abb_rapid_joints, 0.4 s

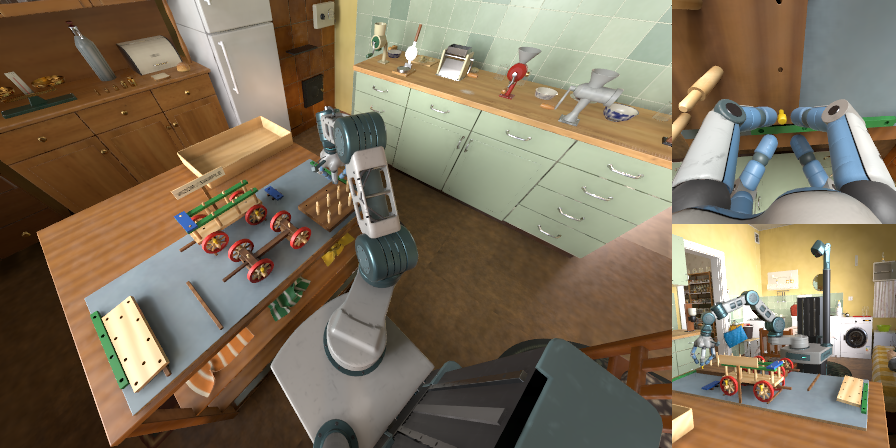R joints 64 -44 38 82 13 50 7, 580 -376 858, 11 -20 -97, 78 -60 21, 31, tips 0 -25 157, 24 0 157, 0 25 157, -25 0 157. Torso joints 525. Base. Camera -3 114 1490, 47 -40 -79, -65 -76 0
MoveAbsJ [64.4,-44.0,37.8,81.6,13.4,49.9,6.6], vmax, fine, tool0;
g_MoveTo 30.6;
Set_thumb [0.0,-24.7,157.3];
Set_index [24.4,0.0,157.3];
Set_middle [0.0,24.9,157.4];
Set_ring [-24.7,0.0,157.0];
Set_torso [524.7];
Set_base [0.0,0.0,0.0];

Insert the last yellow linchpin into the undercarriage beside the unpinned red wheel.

MoveAbsJ [64.5,-44.0,39.3,82.5,12.7,47.6,7.4], vmax, fine, tool0;
Set_thumb [0.0,-24.1,157.2];
Set_index [24.5,0.0,157.2];
Set_middle [0.0,25.0,156.7];
Set_ring [-24.9,0.0,156.9];
